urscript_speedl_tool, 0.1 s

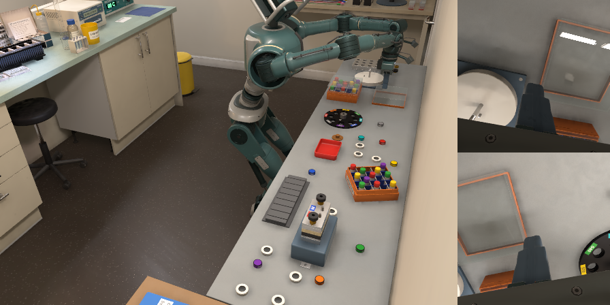R 651 806 1709, 0 100 -1, -40 -1 -92, 0. L 726 806 1874, -1 100 1, -41 0 -91, 0. Base. Camera 915, -3 55 84, 100 5 0

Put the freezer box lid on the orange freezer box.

speedl(in_tool([0.014, -0.008, 0.082, 0.00, -0.01, -0.04]), a=5) # right
rq_move(255) # right
speedl(in_tool([0.014, 0.000, 0.080, 0.00, 0.00, 0.00]), a=5) # left
rq_move(255) # left
set_base([0.000, 0.000, 0.00])
